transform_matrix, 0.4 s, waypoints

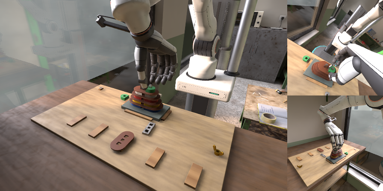R 551 -81 136, -2 0 -100, -100 6 2, 42, tips 21 35 176, 30 98 178, 6 98 178, -18 99 173, -39 102 155. Base. Camera 1054 184 380, -77 -44 -47, -51 86 1
matrix: -0.060 -0.998 -0.019 0.551 -0.998 0.060 -0.004 -0.081 0.005 0.018 -1.000 0.136; gripper: 0.042; thumb: 0.021 0.035 0.176; index: 0.030 0.098 0.178; middle: 0.006 0.098 0.178; ring: -0.018 0.099 0.173; little: -0.039 0.102 0.155
base: 0.000 0.000 0.000

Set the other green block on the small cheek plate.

matrix: 0.297 -0.955 -0.012 0.548 -0.955 -0.297 -0.014 -0.096 0.010 0.016 -1.000 0.178; gripper: 0.043; thumb: 0.022 0.034 0.176; middle: 0.006 0.098 0.177
